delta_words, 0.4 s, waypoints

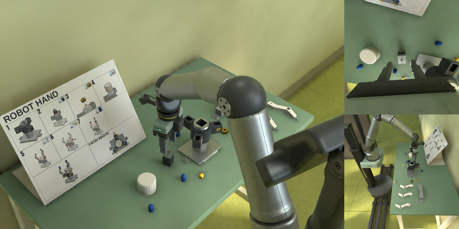R -8 974 985, 0 100 0, 45 0 89, 52. Base. Camera 1073, 0 65 76, 100 0 0

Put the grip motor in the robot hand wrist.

R down 39 away 1 tipaway 0 B500500500
